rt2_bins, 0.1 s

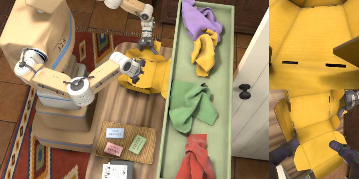R 497 -106 230, 16 47 -87, 25 83 49, 55, tips 0 -36 146, 0 36 147. L 499 98 5, 6 -87 -49, -100 -6 0, 126, tips 0 101 127, 0 -102 129. Base. Camera 581 -975 1646, -6 48 -88, 99 15 1

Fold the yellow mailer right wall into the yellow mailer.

0 127 145 125 131 129 125 188 128 130 128 128 126 128 128 127 128 126 128 126 1 128 128 128 128 128 128 128 128 128
